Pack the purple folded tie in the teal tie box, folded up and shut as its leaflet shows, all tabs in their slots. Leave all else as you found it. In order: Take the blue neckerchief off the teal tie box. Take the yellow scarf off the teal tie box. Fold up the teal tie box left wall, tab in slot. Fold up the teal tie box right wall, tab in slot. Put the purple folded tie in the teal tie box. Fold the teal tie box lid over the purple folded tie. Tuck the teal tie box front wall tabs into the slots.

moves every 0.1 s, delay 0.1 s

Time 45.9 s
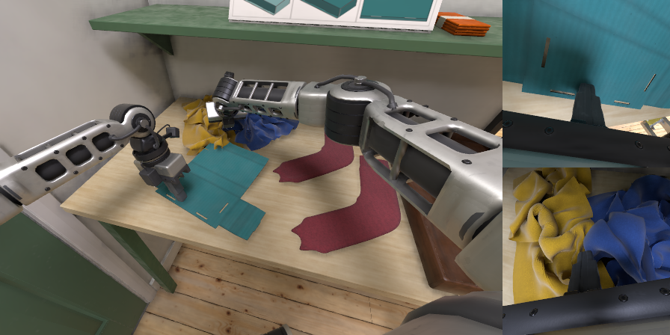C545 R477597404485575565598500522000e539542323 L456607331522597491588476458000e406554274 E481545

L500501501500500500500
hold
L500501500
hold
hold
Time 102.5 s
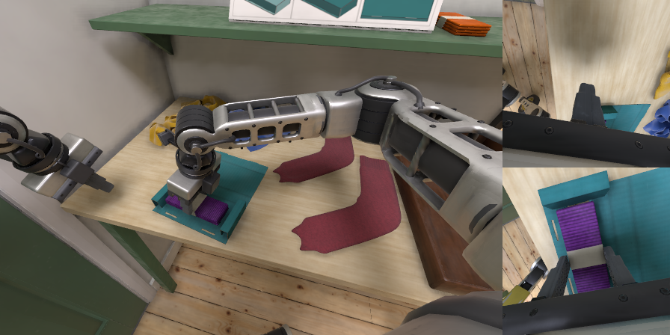C545 R467602323479597510542500591051e550543323 L418592327515594530540466585000e378540246 E482545

R500511500
R501510500
hold
hold
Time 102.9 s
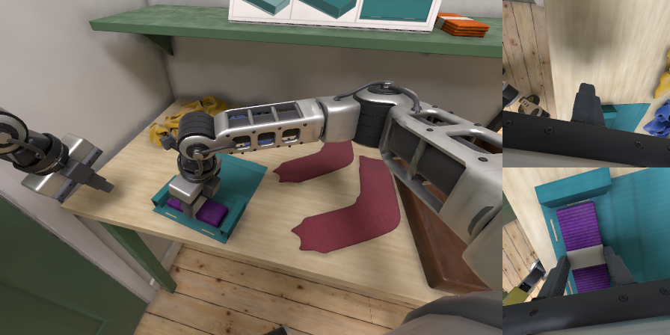C545 R466603324479597510542500591051e550544324 L418592327515594530540466585000e378540246 E482545

hold
R501510500500500499514
R500510500500500499513
hold
R500499500500500500500
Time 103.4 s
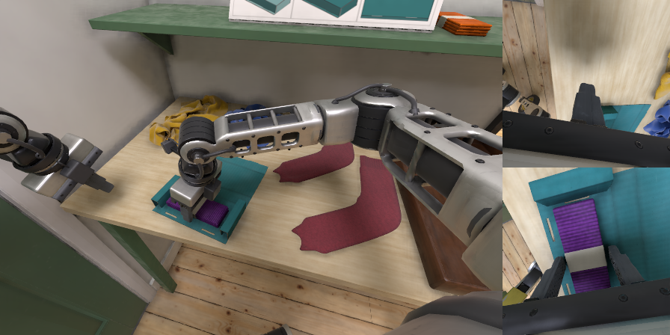C545 R467606323480597510542500591064e550545323 L418592327515594530540466585000e378540246 E482545

R501496500
R501484503
R503473507500500499500 L503500500501500500500
R511479524499500497500 L517500497505500498500
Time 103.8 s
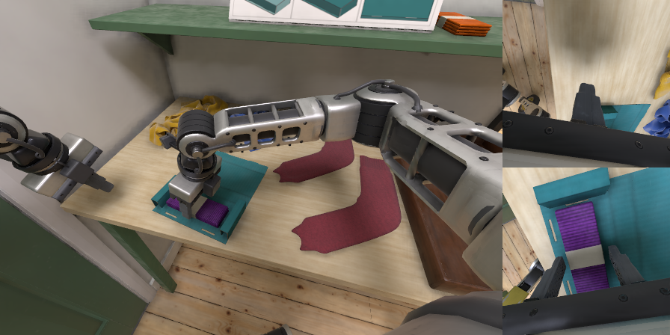C545 R467601324480597510542500591064e550544323 L418592327515594530540466585000e378540246 E482545

R519492541497500495500 L534500495509500496500
R524501550497500494500 L548500494513500494500
R525503552497500494500 L556500493515500493500
R525504552497500494500 L559501491516500492500
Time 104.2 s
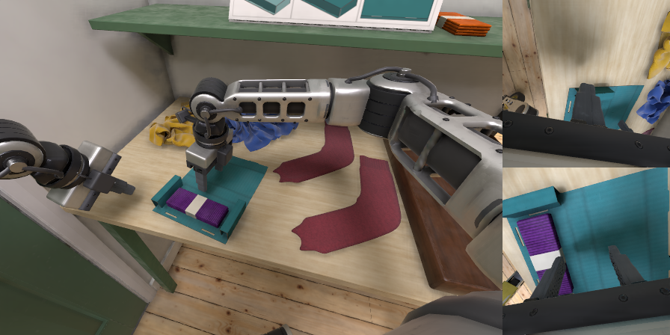C545 R477598344488599505542500591064e553540324 L437592324522586547536448578000e378544244 E481545

R524504552497500494500 L559500492516500492500e508517509
R522503547498500494500 L556500492514500493500
R519502541499500495500 L548502493513500494500
R515502533499500495500 L532509495509500495500
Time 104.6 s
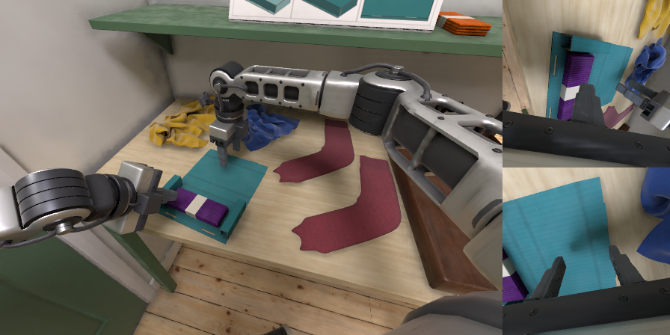C545 R486599363496600501542501591064e550539324 L459592321529573562531431566000e381550248 E482545

R511502525499500496500 L517515498505500497500
R506501514 L507513500
hold
hold
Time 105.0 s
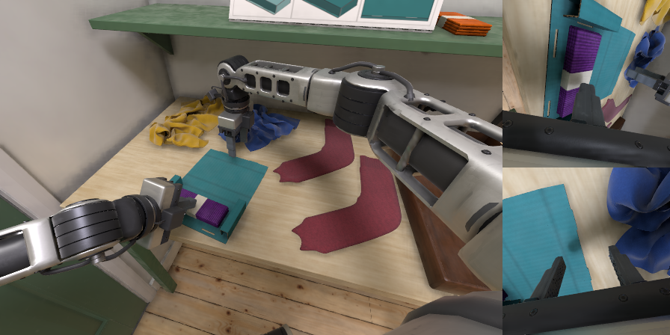C545 R490600372500600500542500591064e543539324 L466597320532567567528426561000e385559249 E482545

hold
hold
hold
R501508504500500500460 L498506499504500498500
R503516506500500500460 L497512499507500497500
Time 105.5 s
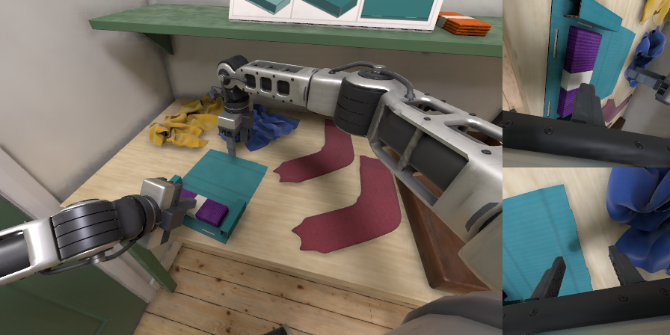C545 R490600372500600500542500591064e543539324 L466597320532567567528426561000e385559249 E481545

R502517504500500500460 L498514499505500498500
R501513501500500500475 L500511499e500504496
R500509500 L500507499
R499507499
